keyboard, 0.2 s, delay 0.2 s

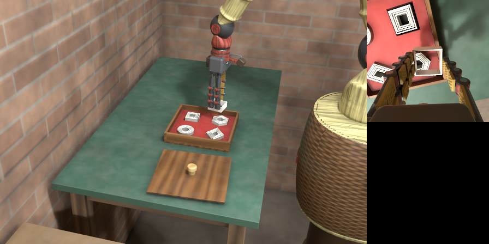R 144 708 1408, 1 100 0, 45 0 89, 53. Base. Camera 1601, 1 50 87, 100 -2 0

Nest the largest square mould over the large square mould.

> a29 f6 s2 q4 x8
